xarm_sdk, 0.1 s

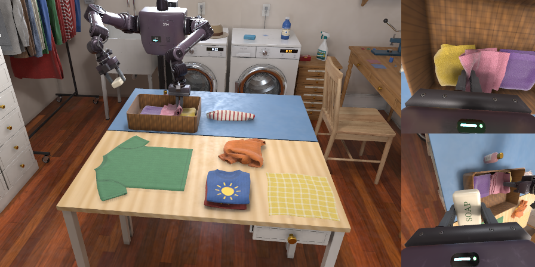R 635 -137 195, 0 47 -88, -1 88 47, 56. L 636 187 65, 0 -2 -100, 1 -100 2, 9. Base. Camera 2240 458 870, -85 -8 -51, -10 99 0
right.set_servo_cartesian([635.0, -136.6, 194.6, 152.2, 0.2, -179.7])
right.set_gripper_position(430)
left.set_servo_cartesian([636.4, 186.7, 65.4, 179.1, 0.1, 0.3])
left.set_gripper_position(71)
base.move(0.0, 0.0, 0.0)

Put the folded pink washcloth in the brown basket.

right.set_servo_cartesian([634.9, -136.6, 195.0, 152.1, 0.2, -179.7])
right.set_gripper_position(393)
left.set_servo_cartesian([635.8, 188.3, 63.7, 180.6, 0.0, 0.3])
left.set_gripper_position(55)
base.move(0.1, 0.0, 0.0)
